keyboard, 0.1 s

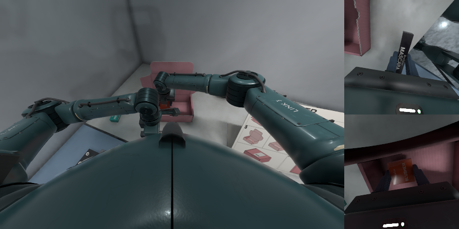R -42 527 434, 0 98 21, 100 0 0, 57. L -69 454 208, 0 100 -1, 0 -1 -100, 21. Base. Head 0 56. Camera 568, 0 83 56, 100 0 0

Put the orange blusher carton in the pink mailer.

R> f4 x3 L> x2
